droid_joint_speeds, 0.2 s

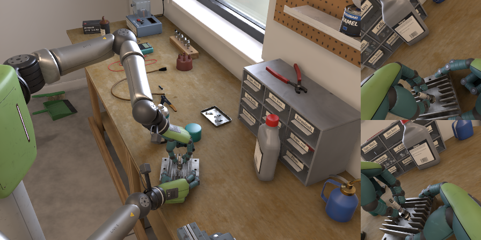R joints 57 20 -86 89 9 -16 128, 539 171 35, -11 91 -40, 99 12 1, 79, tips 16 2 125, 24 96 126, 7 96 125, -10 43 56, -22 42 51. L joints 93 49 -108 117 47 -77 98, 536 213 69, 0 -1 -100, -93 -36 0, 17, tips 15 -31 124, 23 -62 126, 7 -63 125, -10 -40 66, -21 -39 60. Camera 682 -644 887, -13 79 -60, 99 16 -1

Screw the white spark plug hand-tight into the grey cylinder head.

[0.00, 0.00, 0.00, 0.00, 0.00, 0.00, 0.00, 0.33, 0.000, 0.000, 0.000, 0.000, 0.000, 0.000, 0.000, 0.000, 0.000, 0.000, 0.000, 0.000, 0.000, 0.000, 0.000, -0.06, -0.63, 0.11, -0.46, 0.59, -1.28, 1.78, 0.82, 0.000, 0.000, 0.000, 0.000, 0.000, 0.000, 0.000, 0.000, 0.000, 0.000, 0.000, 0.000, 0.000, 0.000, 0.000]
